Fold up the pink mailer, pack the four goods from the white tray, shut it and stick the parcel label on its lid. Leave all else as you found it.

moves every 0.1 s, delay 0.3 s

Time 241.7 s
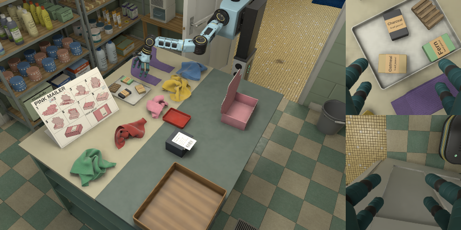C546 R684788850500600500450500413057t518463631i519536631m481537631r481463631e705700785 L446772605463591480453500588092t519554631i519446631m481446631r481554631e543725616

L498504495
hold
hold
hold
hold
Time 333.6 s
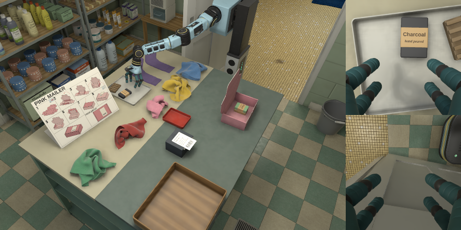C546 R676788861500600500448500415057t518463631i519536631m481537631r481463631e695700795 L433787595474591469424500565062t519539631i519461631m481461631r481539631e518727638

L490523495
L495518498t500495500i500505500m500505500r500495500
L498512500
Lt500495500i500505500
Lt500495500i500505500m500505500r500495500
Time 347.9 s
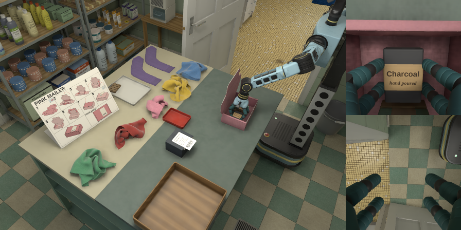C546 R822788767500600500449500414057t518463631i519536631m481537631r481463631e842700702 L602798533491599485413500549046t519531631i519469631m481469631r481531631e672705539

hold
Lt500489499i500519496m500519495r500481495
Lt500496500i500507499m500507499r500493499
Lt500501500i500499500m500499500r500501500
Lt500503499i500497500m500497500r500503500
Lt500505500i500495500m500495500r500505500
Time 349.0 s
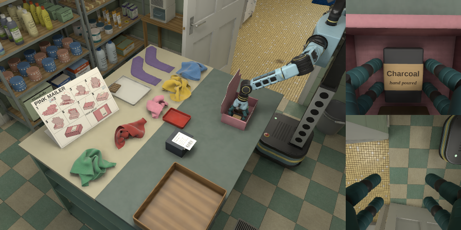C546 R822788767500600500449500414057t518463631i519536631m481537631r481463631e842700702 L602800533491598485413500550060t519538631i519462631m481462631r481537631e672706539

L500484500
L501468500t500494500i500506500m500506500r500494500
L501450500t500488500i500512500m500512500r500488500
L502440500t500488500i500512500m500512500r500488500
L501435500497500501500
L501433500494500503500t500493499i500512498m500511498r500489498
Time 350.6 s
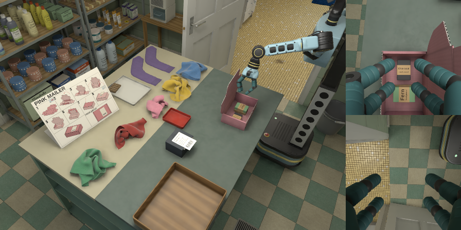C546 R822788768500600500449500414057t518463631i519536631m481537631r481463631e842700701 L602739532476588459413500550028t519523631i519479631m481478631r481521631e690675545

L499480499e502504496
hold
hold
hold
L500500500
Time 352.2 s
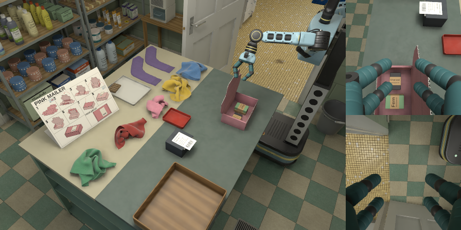C546 R809788776500600500449500414057t518463631i519536631m481537631r481463631e829700709 L588724539470581450413500550030t519523631i519477631m481477631r481523631e681676551

B555501501
B560502500
B563502500
B566502500
B568501500
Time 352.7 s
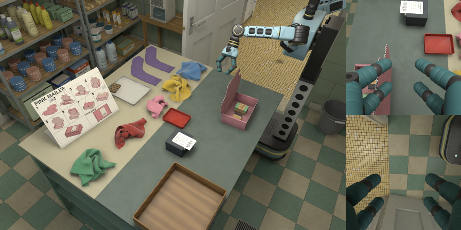C546 R787788789500600500449500414057t518463631i519536631m481537631r481463631e806700724 L567724553471581450413500550030t519523631i519477631m481477631r481523631e658676566

B571502500
B572502501
B573502501
B573502500
B573502500
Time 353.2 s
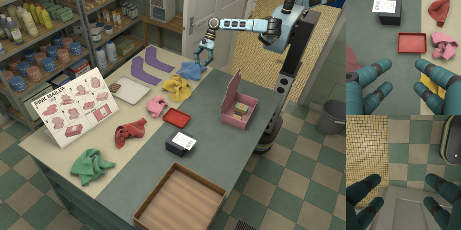C546 R756788809500600500449500414057t518463631i519536631m481537631r481463631e775700743 L536724572471581449413500550030t519523631i519477631m481477631r481523631e627676584

B572502500
B570502500
B568502500
B566501501
B564501501
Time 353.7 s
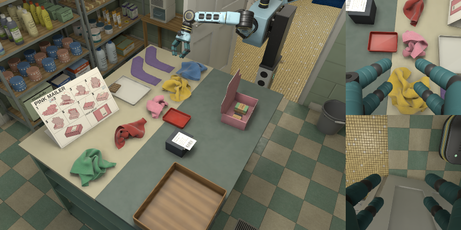C546 R720788831500600500449500414057t518463631i519536631m481537631r481463631e743700763 L501724594471581449413500550030t519523631i519477631m481477631r481523631e595676604

B560502500
B556502500
B552501500
B547501500
B542501500
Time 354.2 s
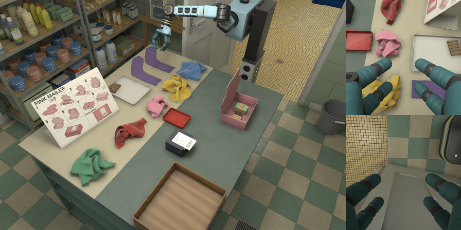C546 R693788848500600500449500414057t518463631i519536631m481537631r481463631e715700780 L474724610471581449413500550030t519523631i519477631m481477631r481523631e567676621

B536501500
B531501500
B525501500
B519500500
B512500500
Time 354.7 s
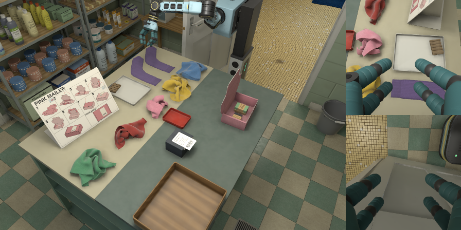C546 R677788857500600500449500414057t518463631i519536631m481537631r481463631e697700791 L458724620471581449413500550030t519523631i519477631m481477631r481523631e549676633

B506500500
hold
hold
hold
hold
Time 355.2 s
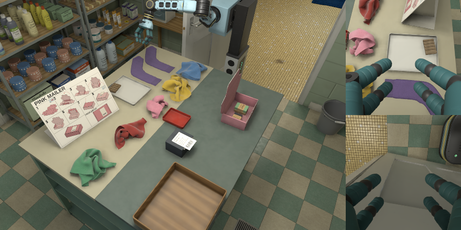C546 R673788860500600500449500414057t518463631i519536631m481537631r481463631e692700794 L454724623471581449413500550030t519523631i519477631m481477631r481523631e544676636

hold
L490510497498501501500t500508500i500492500m500492500r500508500
L481522493496503503500t500519500i500481500m500481500r500519500
L471534488494505505500
L464541486492506506500
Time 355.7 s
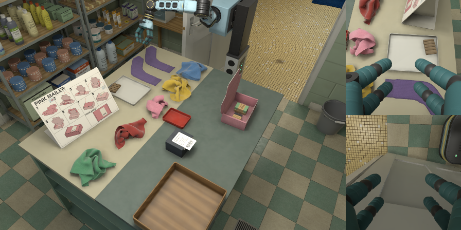C546 R673788860500600500449500414057t518463631i519536631m481537631r481463631e693700794 L453724623471581449413500550033t519525631i519475631m481475631r481524631e544676636

L461545485492507507500
L460547484491507507500
L460547484491507508500
L460546485491507508500
L459546485491507508500
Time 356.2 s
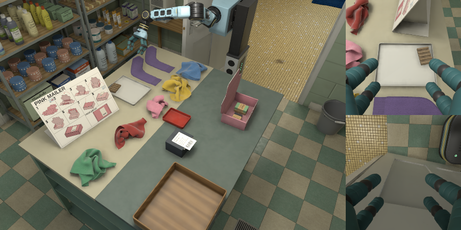C546 R673788860500600500449500414057t518463631i519536631m481537631r481463631e693700794 L439741617461573444417499556067t519542631i519459631m481458631r481541631e533683635

L459546485491508508500
L459547485491508508500
L459546486491508508500e483583494
L464543482492506508500e491609498
Re500500500 L469542479492505507500
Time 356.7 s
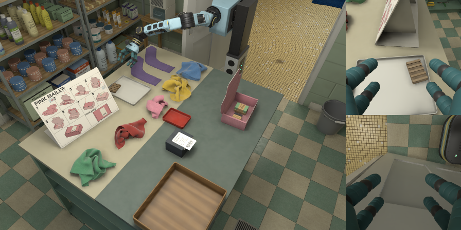C546 R673788860500600500449500414057t518463631i519536631m481537631r481463631e693700794 L419761610448560440424499565067t519542631i519458631m481458631r481541631e521701635

L471540483493504507500
L472537492493505506500
L475529496493505505500
L480521497494504504500
L487512497
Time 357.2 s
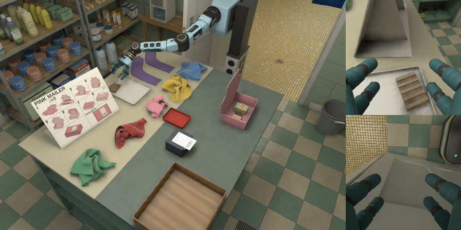C546 R673788860500600500449500414057t518463631i519536631m481537631r481463631e692700794 L407777602440551439428499570067t519542631i519458631m481458631r481541631e516737640

hold
L498501499499501502500
hold
hold
L500499500500500500500
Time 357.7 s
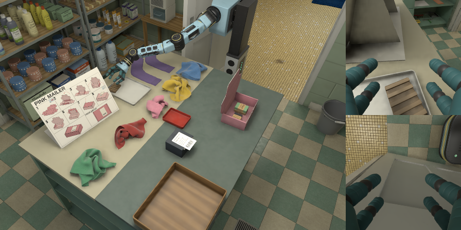C546 R673788860500600500449500414057t518463631i519536631m481537631r481463631e693700794 L401783602436546439431500572067t519542631i519458631m481458631r481541631e510739647

hold
hold
hold
L502511501
L504523501
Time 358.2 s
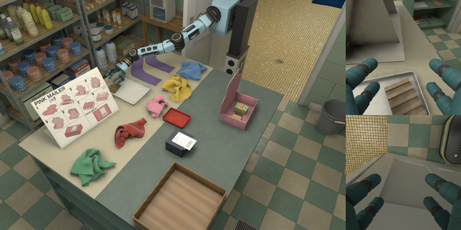C546 R673788860500600500449500414057t518463631i519536631m481537631r481463631e693700794 L401782602436545439431500572067t519542631i519458631m481458631r481541631e510739647

L504530501
L503528501
L501522501
L501514500
L503507499
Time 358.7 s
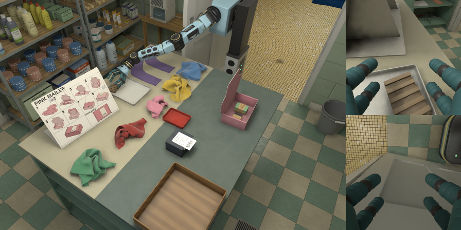C546 R673788860500600500449500414057t518463631i519536631m481537631r481463631e693700794 L402791602435545439431500573067t519542631i519458631m481458631r481541631e508741651

L505504499
L507503498
L507504498e504495490
L508506497
L508508497
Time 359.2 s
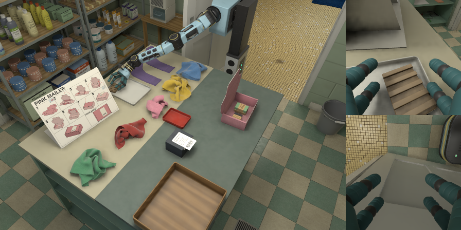C546 R673788860500600500449500414057t518463631i519536631m481537631r481463631e693700794 L403795602435545439431500572067t519542631i519458631m481458631r481543631e508742652

L509507498r500497500
L509504499r500499500
hold
hold
hold
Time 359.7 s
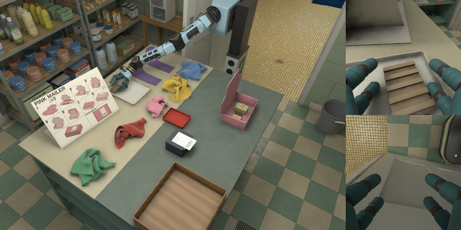C546 R673788860500600500449500414057t518463631i519536631m481537631r481463631e693700794 L406797601435545438431500572067t519542631i519458631m481458631r481542631e510740648

hold
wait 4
L500499499
hold
hold
L501499500
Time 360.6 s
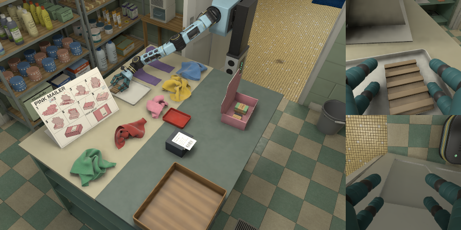C546 R673788860500600500449500414057t518463631i519536631m481537631r481463631e693700794 L407797601436545439431500572067t519542631i519458631m481458631r481542631e511740647

hold
L501499501500499500500t500499500i500501500m500502500r500498500
L501499503500496500500m500501500r500499500
L502500506500492500500
L502500508500488500500
L502500509500487500500
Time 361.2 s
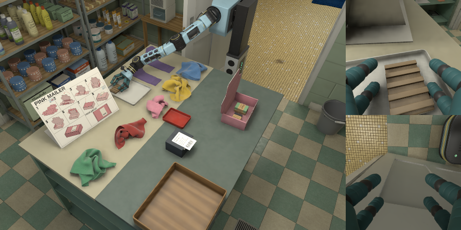C546 R673788860500600500449500414057t518463631i519536631m481537631r481463631e693700794 L407797601436546438431500572067t519541631i519458631m481459631r481542631e510740647

L502499507
hold
L501499501
Lt500494500i500506500m500506500r500494500
Lt500497500i500504500m500505500r500495500
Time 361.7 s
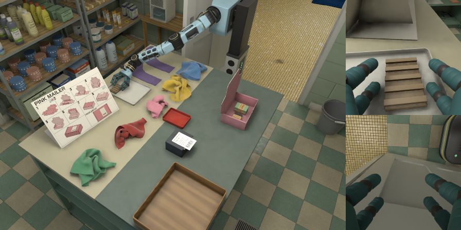C546 R673788860500600500449500414057t518463631i519536631m481537631r481463631e693700794 L408797603445546430421500562066t519541631i519459631m481459631r481541631e507742653

Lt500488499i500519498m500519498r500481498
Lt500495500i500505500m500505500r500495500
Lt500496500i500504500m500499500r500501500
Lt500493499i500511498m500515498r500485498
Lt500485496i500524493m500528493r500472493
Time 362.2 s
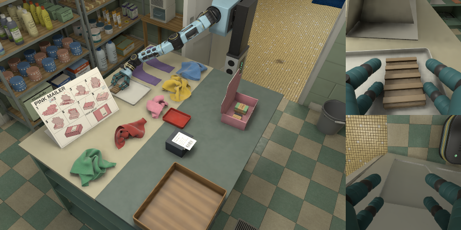C546 R673788860500600500449500414057t518463631i519536631m481537631r481463631e693700794 L408797603446546430421500561047t519532631i519470631m481466631r481534631e507742653

Lt500486496i500522493m500529492r500471492
Lt500506501i500489502m500503500r500497500
Lt500512503m500504500r500496500
hold
Lm500506500r500494500
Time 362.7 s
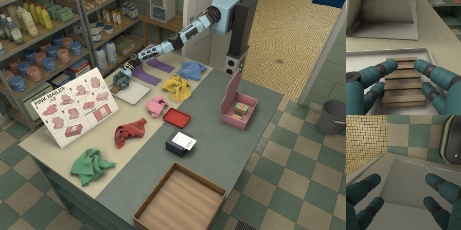C546 R673788860500600500449500414057t518463631i519536631m481537631r481463631e693700794 L408797603446546430421500561012t519518628i519490626m481467631r481533631e507742653

Lm500507499r500493499
L503499499m500508499r500492499e500495496
L508499499502499498500
L516499498505500497500m500509499r500491499
L525499497507500494500r500490499
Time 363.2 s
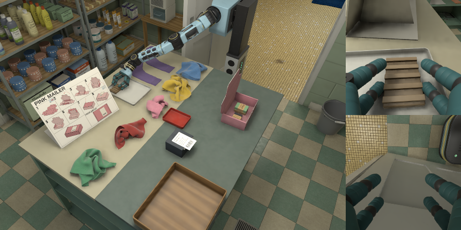C546 R673788860500600500449500414057t518463631i519536631m481537631r481463631e693700794 L408797603446546430421500561045t519531631i519470631m481466631r481534631e507742653

L534498496510500492500m500510499
L541498496512500490500m500511498r500489498
L545499496514500489500
L547499496514500489500m500512498r500488498
L546499496514500489500m500513498
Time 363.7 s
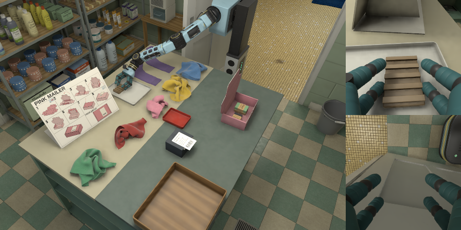C546 R673788860500600500449500414057t518463631i519536631m481537631r481463631e693700794 L416797603449554434421500561045t519531631i519470631m481466631r481534631e514732640

L545499496514500489500r500487498
L542500497513500489500m500514498r500486498
L538500497512500490500
L532500498510500492500m500515497r500485497
L524500498508500494500
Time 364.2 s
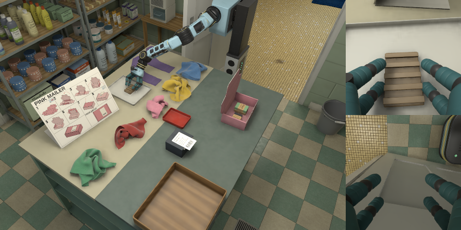C546 R673788860500600500449500414057t518463631i519536631m481537631r481463631e693700794 L435798601458573446421500562045t519531631i519470631m481466631r481534631e524715630

L516500499505500496500t500509500i500491500m500506499r500494499
L508500500503500497500m500505499r500495499
L503500500m500504499r500496499
Lm500503499r500497499
Lm500502499r500498499
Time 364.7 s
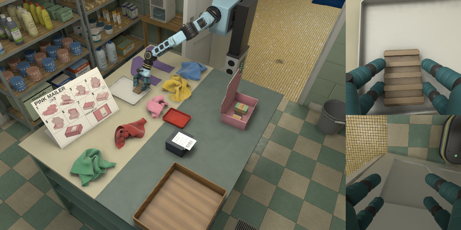C546 R673788860500600500449500414057t518463631i519536631m481537631r481463631e693700794 L447798601464582455422500562053t519535631i519466631m481466631r481534631e528708628

Lm500501499
Lm500501500r500499500
Lm500500501r500500501
L500500500502500498500m500499500r500501500
L499500499507500494500m500499500r500502500
L498501497511500490500m500498500r500502500
L498501497515500488500m500497500r500503500
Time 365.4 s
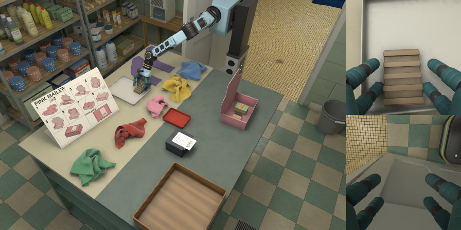C546 R673788860500600500449500414057t518463631i519536631m481537631r481463631e693700794 L447799601466583456421500562062t519539631i519461631m481464631r481535631e528708628

L498502497517500486500r500503500
L497502497519500486500m500498500
L497502498519500486500
L497502499517501488500
L498502500513501490500
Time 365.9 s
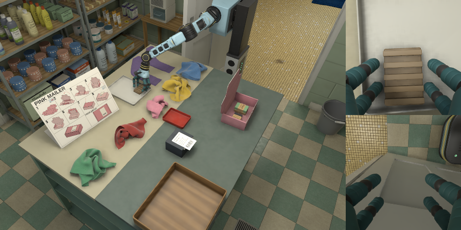C546 R673788860500600500449500414057t518463631i519536631m481537631r481463631e693700794 L447799600479594472421501562062t519539631i519461631m481462631r481539631e524715630

L500502500509500492500
L501501500506500495500
hold
L501500500
hold
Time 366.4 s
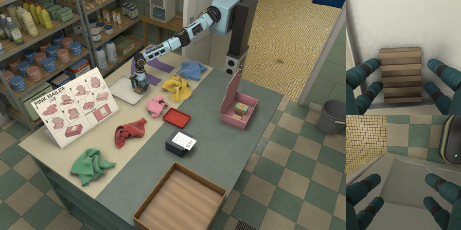C546 R673788860500600500449500414057t518463631i519536631m481537631r481463631e693700794 L446800600494600493422500562062t519539631i519461631m481461631r481539631e514728639

hold
hold
Lt500495500i500505500m500505500r500495500
hold
Lt500495500i500505500m500505500r500495500
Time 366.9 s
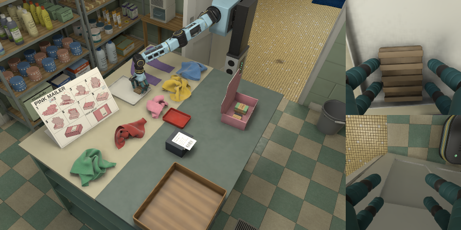C546 R673788860500600500449500414057t518463631i519536631m481537631r481463631e693700794 L446801600496600495422500562062t519539631i519461631m481461631r481539631e513729640

Lt500495500i500505500m500505500r500495500
Lt500499500i500501500m500505500r500500501
Lt500497499i500506499m500506499r500494499
Lt500490498i500516497m500515497r500484497
Lt500483497i500525494m500524494r500474494
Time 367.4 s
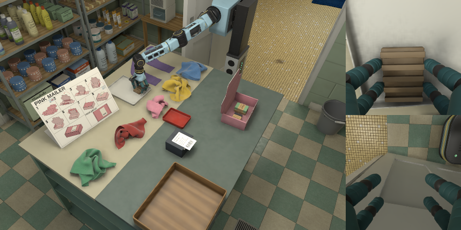C546 R673788860500600500449500414057t518463631i519536631m481537631r481463631e693700794 L446801600495600495422500562053t519534631i519465631m481466631r481536631e513729640

Lt500483497i500526494m500525494r500473494
hold
Lt500485497r500475494
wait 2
L501483500
L501466501
L502446503499499501500
L503436507498497501500
L505431512497496502500
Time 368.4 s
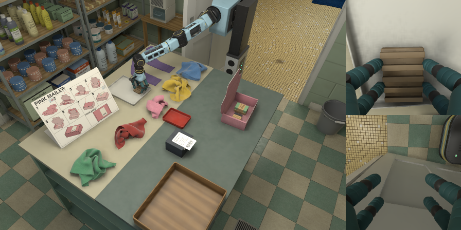C546 R673788860500600500449500414057t518463631i519536631m481537631r481463631e693700794 L446798600496600494422500562050t519532630i519466631m481467631r481533631e515726638

L507430517496496503500
L509431522496495503500e527475483
L511432527496495503500e524479487
L512434530496495503500e520486490
L513435531496495502500e516487494
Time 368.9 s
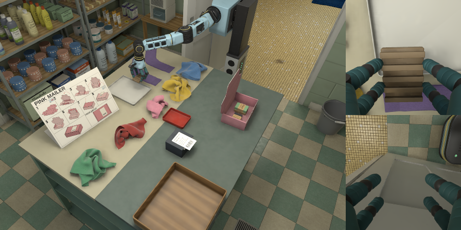C546 R673788860500600500449500414057t518463631i519536631m481537631r481463631e693700794 L447772604493599490419500559050t519532630i519466631m481467631r481533631e526712629

L512435532496495502500
L512437532497495502500
L511442530497495502500
L510450526497496502500e498493503
L508460521e497491504
